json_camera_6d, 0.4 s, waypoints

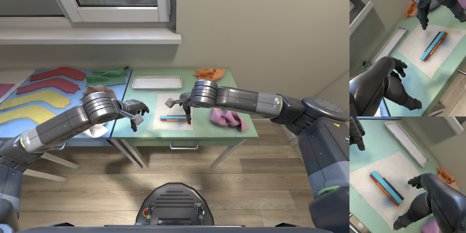R 49 -20 580, 2 62 78, -26 -75 60, 96, tips 15 -12 123, 21 104 125, 4 106 125, -12 107 121, -28 105 102. L -153 15 555, 0 58 82, -37 76 -53, 81, tips 17 5 124, 19 -103 125, 4 -79 123, -13 -67 118, -23 -50 100. Base. Head 0 48. Camera 1290, 0 -58 -82
{"right": {"position": [0.049, -0.020, 0.580], "rotation": [-0.966, 0.211, -0.148, -0.257, -0.755, 0.603], "gripper": 0.096, "thumb": [0.015, -0.012, 0.123], "index": [0.021, 0.104, 0.125], "middle": [0.004, 0.106, 0.125], "ring": [-0.012, 0.107, 0.121], "little": [-0.028, 0.105, 0.102]}, "left": {"position": [-0.153, 0.015, 0.555], "rotation": [0.928, 0.307, -0.213, -0.374, 0.758, -0.535], "gripper": 0.081, "thumb": [0.017, 0.005, 0.124], "index": [0.019, -0.103, 0.125], "middle": [0.004, -0.079, 0.123], "ring": [-0.013, -0.067, 0.118], "little": [-0.023, -0.050, 0.100]}, "base": [0.000, 0.000, 0.000], "head": [0.001, 0.837]}

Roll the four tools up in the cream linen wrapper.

{"right": {"position": [0.049, -0.020, 0.580], "rotation": [-0.966, 0.211, -0.148, -0.257, -0.755, 0.603], "gripper": 0.096, "thumb": [0.015, -0.012, 0.123], "index": [0.021, 0.106, 0.124], "middle": [0.004, 0.105, 0.125], "ring": [-0.012, 0.107, 0.121], "little": [-0.028, 0.104, 0.102]}, "left": {"position": [-0.153, 0.015, 0.555], "rotation": [0.928, 0.307, -0.213, -0.374, 0.758, -0.534], "gripper": 0.096, "thumb": [0.015, 0.012, 0.123], "index": [0.021, -0.106, 0.124], "middle": [0.004, -0.107, 0.125], "ring": [-0.012, -0.107, 0.121], "little": [-0.028, -0.103, 0.103]}, "base": [0.000, 0.000, 0.000], "head": [0.003, 0.837]}
